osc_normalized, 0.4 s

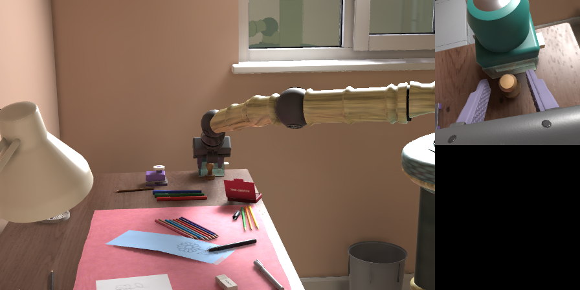R 17 -786 51, -48 -50 -72, -72 69 0, 52. Camera 1532 533 593, -74 -63 -23, -65 76 -1

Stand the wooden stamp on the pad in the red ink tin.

[-0.017, -0.013, -0.024, 0.000, 0.000, 0.000, 0.06]
